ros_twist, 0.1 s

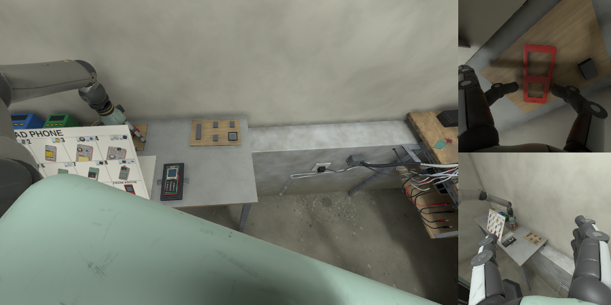R 400 -290 554, 42 90 -15, 91 -42 2, 126, tips 0 -75 145, 23 74 147, 0 74 147, -23 74 147. L 452 610 29, -2 -3 -100, 31 95 -4, 50, tips 0 35 130, 23 -99 133, 0 -32 132, -23 -102 129. Base. Head 19 60. Camera 116 23 753, 47 16 -87, 32 -95 0

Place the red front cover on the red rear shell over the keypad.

right_twist: {linear: {x: 0.000, y: 0.000, z: 0.000}, angular: {x: 0.00, y: 0.00, z: 0.00}}
right_gripper: {position: 0.126}
right_thumb: {thumb_x: 0.000, thumb_y: 0.000, thumb_z: 0.000}
right_index: {index_x: 0.000, index_y: 0.000, index_z: 0.000}
right_middle: {middle_x: 0.000, middle_y: 0.000, middle_z: 0.000}
right_ring: {ring_x: 0.000, ring_y: 0.000, ring_z: 0.000}
left_twist: {linear: {x: 0.002, y: 0.009, z: -0.005}, angular: {x: 0.00, y: 0.00, z: 0.00}}
left_gripper: {position: 0.050}
left_thumb: {thumb_x: 0.000, thumb_y: 0.000, thumb_z: 0.000}
left_index: {index_x: 0.000, index_y: 0.000, index_z: 0.000}
left_middle: {middle_x: 0.000, middle_y: 0.000, middle_z: 0.000}
left_ring: {ring_x: 0.000, ring_y: 0.000, ring_z: 0.000}
cmd_vel: {linear: {x: 0.000, y: 0.000}, angular: {z: 0.00}}
head: {pan: 0.00, tilt: 0.00}
